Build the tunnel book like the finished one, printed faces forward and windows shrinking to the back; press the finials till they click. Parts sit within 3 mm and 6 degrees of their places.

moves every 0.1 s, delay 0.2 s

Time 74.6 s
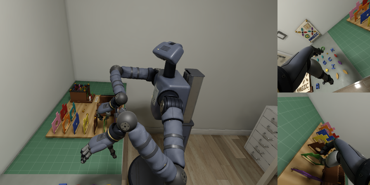C527 R454660455494594534400496493011t515535624i523560625m506560625r490540566l479539559e465602519 L471634361500600500600500505096t515512623i521394624m504394625r487393622l472396602e548644348

hold
Rt500501501i500496500m500496500
Rt500503501i500494500m500494500
Rt500503500i500494500m500497500
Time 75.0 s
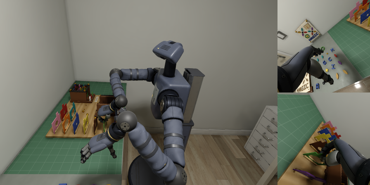C527 R454664455494594534400496493003t515539624i524557626m506556626r490540566l478539559e464606519 L471634361500600500600500505096t515512623i521394624m504394625r487393622l472396602e548643348

Rt501506497i499498498m500498498r500500499l501500499
R500500501t501514494i498496497m500496496r500500497l501500497
Rt502518492i498494496m500493495
Rt502516494i498493497r500500497l501500497
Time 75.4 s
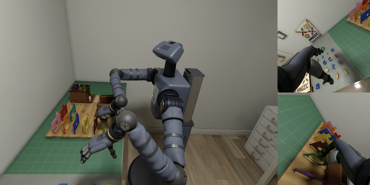C527 R454664455494594534400496493000t515538625i524553626m506554626r490540566l479539560e464606519 L471634361500600500600500505096t515512623i521394624m504394625r487393622l472396602e548643348

Ri498492497r500500497l501500498
R500494500r500500497l500500498
R500485500r500500497l500500498
R500477504
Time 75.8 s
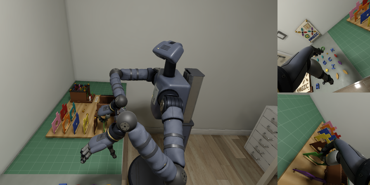C527 R454664456494594534400496493000t515541624i524554625m507554625r490540562l479539556e464606519 L471634361500600500600500505096t515512623i521394624m504394625r487393622l472396602e548643348

R501471511499499500500r500501497l500501498e499481513
R502467521e500466523
R503465531499500500500e504452531
R504465537499500500500r500501498l500501498e511443534
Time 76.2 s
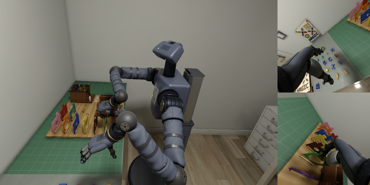C527 R454655457493594533400496493000t515541624i524554625m507554625r490540559l479540554e464601522 L471634360500600500600500505096t515512623i521394624m504394625r487393622l472396602e548643348

R504465538499500500500e516445538
R503470538499500500500e515463541
R503480539499500500500r499501499l500501499e516473541
R503488542499500500500e518478544
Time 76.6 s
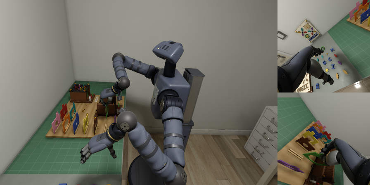C527 R456639472492595531400495492000t515541624i524554625m507554625r490541557l478541551e468578537 L471634361500600500600500505096t515512623i521394624m504394625r487393622l472396602e548643348

R504492548499500501500e518490551
R505494552499500501500e519501556
R505495552498500500500e523506558
R504496547
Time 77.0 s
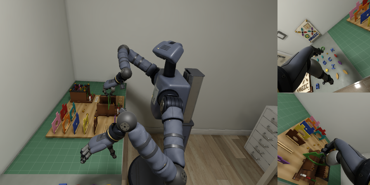C527 R457633491491595529401493492000t515541624i524554625m507554625r490542556l478542551e475570558 L471634360500600500600500505096t515512623i521394624m504394625r487393622l472396602e548643348

R503498540499500500500
R502503528
R501509515
R500510506
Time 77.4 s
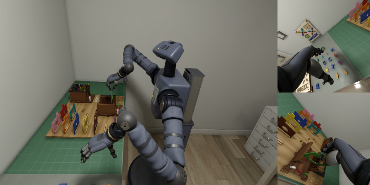C527 R459631512491596526401493492000t515541624i524554625m507554625r490542556l478542551e486574581 L471634361500600500600500505096t515512623i521394624m504394625r487393622l472396602e548643348

hold
R500501500
R500500500500500501500
hold
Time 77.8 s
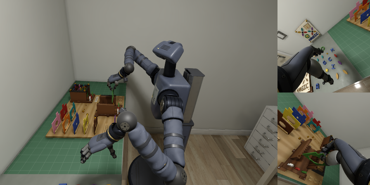C527 R459634516491596527401493492000t515541624i524554625m507554625r490542556l478542551e488577586 L471634361500600500600500506096t515512623i521394624m504394625r487393622l472396602e548643348

R500500500
hold
hold
R501500500
R501500500501500499500
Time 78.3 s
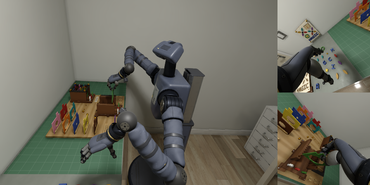C527 R459635516490596527401492492000t515541624i524554625m507554625r490542556l478542551e488577586 L471634361500600500600500505096t515512623i521394624m504394625r487393622l472396602e548643348

R501502500502500498500
R500504499
R500505499
R500505500
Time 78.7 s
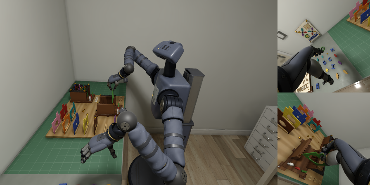C527 R459635516492596528401494492000t515541624i524554625m507554625r490542556l478542551e487577585 L471634361500600500600500506096t515512623i521394624m504394625r487393622l472396602e548643348

R501504502
R501504503
R500504502
R500505499501500500500
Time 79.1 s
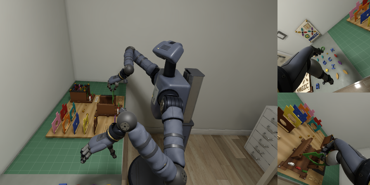C527 R459637516492596528401494492000t515541624i524554625m507554625r490542556l478542551e486578585 L471634361500600500600500505096t515512623i521394624m504394625r487393622l472396602e548643348

R500504498502500501500
R500502498
hold
hold
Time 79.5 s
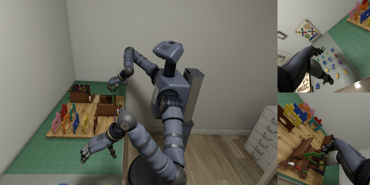C527 R459639516491595530401493492000t515541624i524554625m507554625r490542556l478542551e485578584 L471634361500600500600500506096t515512623i521394624m504394625r487393622l472396602e548643348

R500500501
hold
hold
R500509497503500500500e493498490
R500519495505500500500e486500481
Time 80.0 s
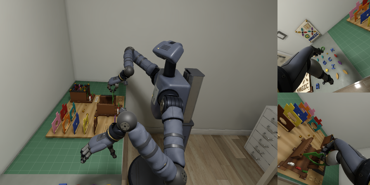C527 R459639516491595530401493492000t515541624i524554625m507554625r490542556l478542551e485578583 L471634361500600500600500505096t515512623i521394624m504394625r487393622l472396602e548643348

R500529495504501500500
R500536498502501500500
R500535500
R501528501
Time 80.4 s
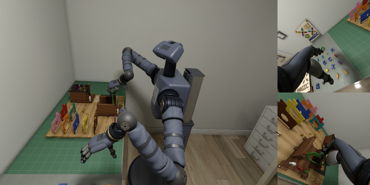C527 R459647515491593535401494492000t515541624i524554625m507554625r490542556l478542551e480580577 L471634360500600500600500506096t515512623i521394624m504394625r487393622l472396602e548643348

R501518500
R500510499t502511496i499494498m499495498r500501500
R500505500t501504499i500498499m500498499
Rt500499500i500501500m500501500r500499500
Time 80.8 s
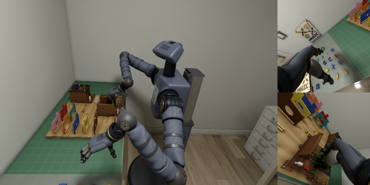C527 R459659515491593535400494492000t515541624i524554625m507554625r490542556l478542551e476587575 L471634361500600500600500505096t515512623i521394624m504394625r487393622l472396602e548643348

Rt500498500i500502500m500502500r500499500
Rt500497500i500503500m500503500
R500500500t500496500i500504500m500504500
Rt500494500i500505500m500505500r500499502l500498504
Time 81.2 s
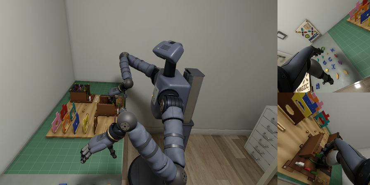C527 R459660515491593535401494492001t515539624i524556625m507556625r490542556l478542551e475588575 L471634361500600500600500506096t515512623i521394624m504394625r487393622l472396602e548643348

Rr500499506l500499503
Rl501498506
Ri500501500l501499502
Rr500500502l500500502
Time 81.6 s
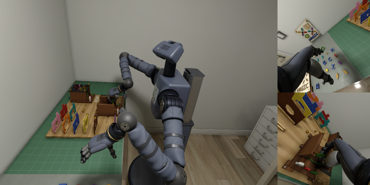C527 R459660515491593535401494492012t515534624i524560625m507561625r490541558l478541553e475588575 L471634361500600500600500505096t515512623i521394624m504394625r487393622l472396602e548643348

Rr500500502l500500502
Rr500500502
Rr500500502
Rr500500502l500500502
R500498500r500500502
R500490500l501500501e503491501
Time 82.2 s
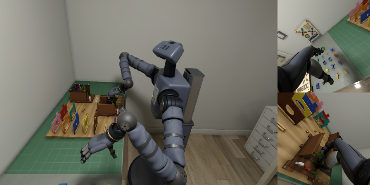C527 R459660515491593535401494492014t515533624i524561625m507561625r490541564l478540558e475588575 L471634361500600500600500506096t515512623i521394624m504394625r487393622l472396602e548643348

R499481499e506485502
R495474496e506484501
R489473492e504484498
R480481485
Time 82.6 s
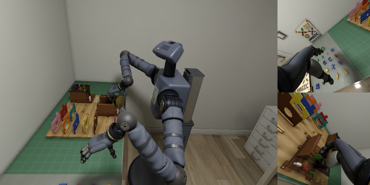C527 R459655514491593535401494492014t515533624i524561625m507561625r490541566l479540559e477585575 L471634361500600500600500505096t515512623i521394624m504394625r487393622l472396602e548643348

R472492478
R465500473
R460503470
R458504469499500500500e486506468
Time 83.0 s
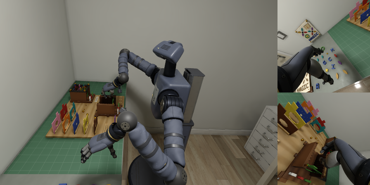C527 R449648507492593535400494492014t515533624i524561625m507561625r490541566l479540559e476580571 L471634361500600500600500505096t515512623i521394624m504394625r487393622l472396602e548643348

R459505468e487506468
R459505468499500500500e488507467
R458505469e489509466
R458505469e491510466
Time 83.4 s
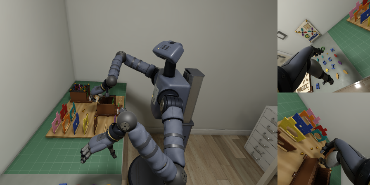C527 R431650492493593535400495493014t515533624i524561625m507561625r490541566l479540559e470583557 L471634361500600500600500506096t515512623i521394624m504394625r487393622l472396602e548643348

R459505469e492512463
R459505469500500500500e494513460
R458504468
R458504468
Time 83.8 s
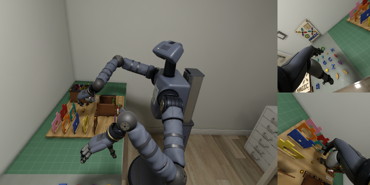C527 R413652479494594535400496493014t515533624i524561625m507561625r490541566l479540559e465587541 L471634361500600500600500506096t515512623i521394624m504394625r487393622l472396602e548643348

R459504468499499501500e500528453
R464505472e503533455
R470507479499500501500e507531457
R481510487e507524469
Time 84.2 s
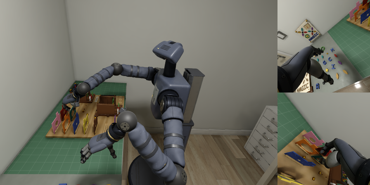C527 R395653464494594534400497493014t515533624i524561625m507561625r490541566l479540559e465596521 L471634360500600500600500506096t515512623i521394624m504394625r487393622l472396602e548643348

R492512494500500501500
R497508499
hold
R499501501
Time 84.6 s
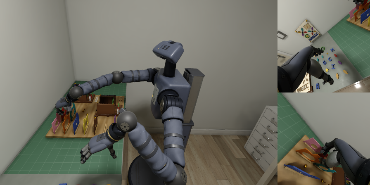C527 R388657459494594534400497493014t515533624i524561625m507561625r490541566l479540559e468607507 L471634360500600500600500506096t515512623i521394624m504394625r487393622l472396602e548643348

hold
hold
hold
hold
R501506500t500499500
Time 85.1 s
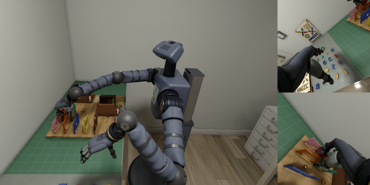C527 R388658459494594534400496493014t515533624i524561625m507561625r490541566l479540559e468607506 L471634361500600500600500505096t515512623i521394624m504394625r487393622l472396602e548643348

R502511499t500504499i499498499m499498499
R501513499t500501500i500498500m500499500e501512500
R500511499t500504499m500498499r500500499
R500507500t500500501m500498501r500499500
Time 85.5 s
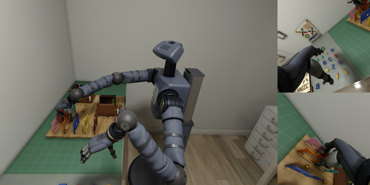C527 R388661459494594534400496493011t515534624i523560625m506560625r490541566l479540559e468609506 L471634361500600500600500505096t515512623i521394624m504394625r487393622l472396602e548643348

Rt500502501i500496500m500496501
Rt500502501i500495500r500500501
Rt500504500i500495500m500495500
Rt500505500i500495500m500494500
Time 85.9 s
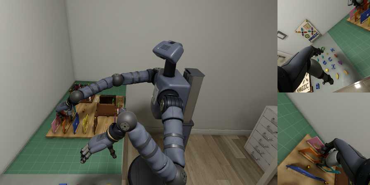C527 R388663459494594534400496493007t515535624i524558625m506557626r490540566l479540559e468612506 L471634361500600500600500506096t515512623i521394624m504394625r487393622l472396602e548643348

Rt500505500i500495500
Rt500502499i499499499m500499499
Rt501509496i498497498m499497497r500500498l500500499
R500499501t501516494i498494497m499494496r500500497l500500497
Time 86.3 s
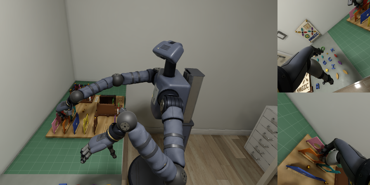C527 R388663459494594534400496493000t515538625i524553626m507553626r490540566l479540559e468612506 L471634361500600500600500506096t515512623i521394624m504394625r487393622l472396602e548643348

R500491501t502517493i498493497m499492496
R501480501t502515494i499492497r500500497
R505471504r500500497l501501498
R510465509l501501498
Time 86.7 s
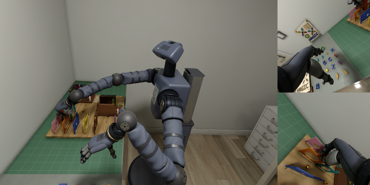C527 R388661459494594534400496493000t515540624i523553625m506553625r490540564l479540557e468611506 L471634361500600500600500505096t515512623i521394624m504394625r487393622l472396602e548643348

R515459514501500500500r500500497l500501498
R519457517
R520460518r500501497l500500498
R521467518501500500500e498480528
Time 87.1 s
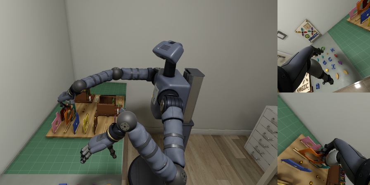C527 R393645463493594535400495493000t515540624i524553625m506553625r490540560l479541554e465603515 L471634361500600500600500505096t515512623i521394624m504394625r487393622l472396602e548643348

R525479522r500501498l500501498e499484534
R531489527e500490541
R535495532501500499500r500501498l500501498
R538498535502500500500
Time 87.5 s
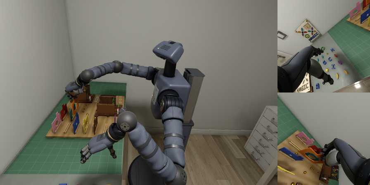C527 R403632472492593535400495492000t515540624i524553625m506553625r490541558l478541552e464595530 L471634360500600500600500505096t515512623i521394624m504394625r487393622l472396602e548643348

R539499535
R540499535501500499500t501515494r499502499e508495539
R540498535501500499500e513484539
R539498535502500500500e516478536
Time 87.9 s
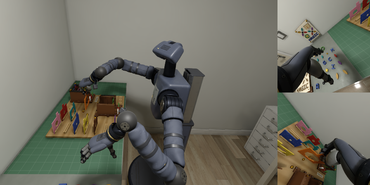C527 R420631488491593537401494492000t515540624i524553625m506553625r490542556l478542551e465593549 L471634361500600500600500505096t515512623i521394624m504394625r487393622l472396602e548643348

R539500534e520473534
R540501534501500499500e522475533
R540501535501500499500e524479533
R538501535502500499500e524484531
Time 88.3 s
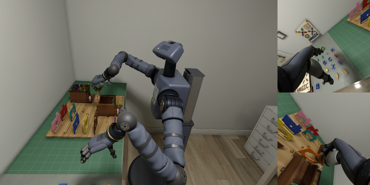C527 R437630503490592538401493491000t515540624i524553625m506553625r490543555l478542550e472585566 L471634361500600500600500505096t515512623i521394624m504394625r487393622l472396602e548643348

R533502530e521492526
R527504523
R517508515
R508511507
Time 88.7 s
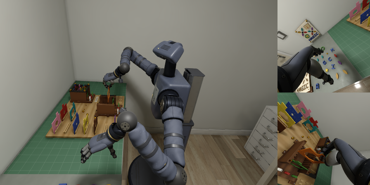C527 R452631517490591540401493491000t515540624i524553625m506553625r490543555l478542550e482578579 L471634361500600500600500505096t515512623i521394624m504394625r487393622l472396602e548643348

R502509502
R500504500
hold
hold
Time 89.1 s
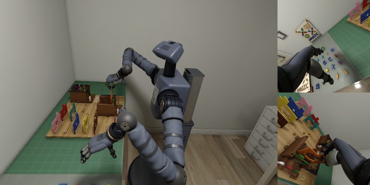C527 R456634520491591540401494491000t515540624i524553625m506553625r490543555l478542550e484580583 L471634361500600500600500506096t515512623i521394624m504394625r487393622l472396602e548643348

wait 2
R500500500501500501500
R500500501
R500502501
R500504501
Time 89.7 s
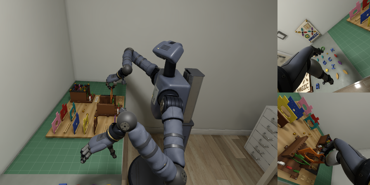C527 R456635520490591540401493491000t515540624i524553625m506553625r490543555l478542550e484580583 L471634361500600500600500505096t515512623i521394624m504394625r487393622l472396602e548643348

R500505500
R500505500
R500504499
R500503498
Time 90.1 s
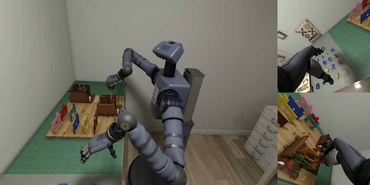C527 R456636520490591541401493491000t515540624i524553625m506553625r490543555l478542550e484581583 L471634361500600500600500505096t515512623i521394624m504394625r487393622l472396602e548643348

R500504498
R500505500498500500500
R500504502
hold
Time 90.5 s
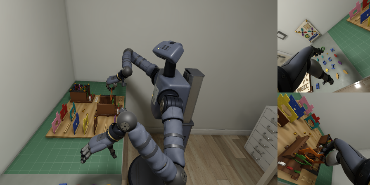C527 R456638520490591541401493491000t515540624i524553625m506553625r490543555l478542550e483582582 L471634361500600500600500506096t515512623i521394624m504394625r487393622l472396602e548643348

hold
hold
R500507503497501500500
R500516506494501500500i497492496
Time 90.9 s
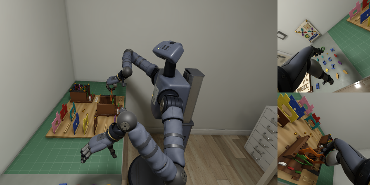C527 R456639520490591539401493491000t515540624i524553625m506553625r490543555l478542550e483583583 L471634361500600500600500505096t515512623i521394624m504394625r487393622l472396602e548643348

R500527505495500500500e502517510
R500535503497500500500e497517503
R500535500
R500529499
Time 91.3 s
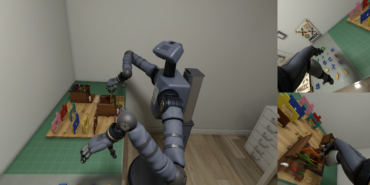C527 R456646521490594534401493492000t515540624i523553625m506553625r490543555l478542550e484588587 L471634361500600500600500505096t515512623i521394624m504394625r487393622l472396602e548643348

R500519500
R500511500t501511496i499494498m500494497
R500505500t500504499i500498499m500498499
Rt500499500i500501500m500501500
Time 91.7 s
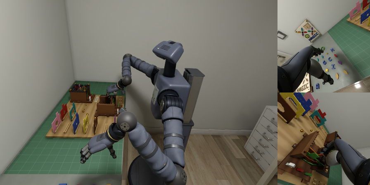C527 R455658521490594533401493492000t515540624i523553625m506553625r490543555l478542550e482594586 L471634360500600500600500506096t515512623i521394624m504394625r487393622l472396602e548643348

Rt500498500i500502500m500502500
Rt500497500i500503500m500503500
Rt500496500i500504500m500504500
Rt500495500i500505500m500506500r500498504l500498504
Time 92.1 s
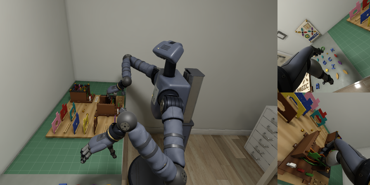C527 R455660521490594533401492492001t515538624i523554625m506554625r490543555l478542550e482595586 L471634361500600500600500505096t515512623i521394624m504394625r487393622l472396602e548643348

Ri500505500m500505500l500499503
Rr500498507l501498506
Rl501499502
Rr500500502l500500502
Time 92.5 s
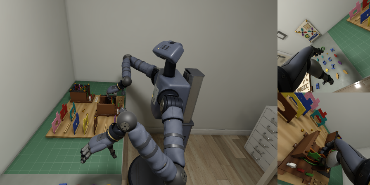C527 R455660521490594533401492492012t514533624i523560625m506560625r490542558l478541553e482595586 L471634361500600500600500505096t515512623i521394624m504394625r487393622l472396602e548643348

Rr500500502l500500502
Ri500500501r500500502
hold
Rr500500502l501500502
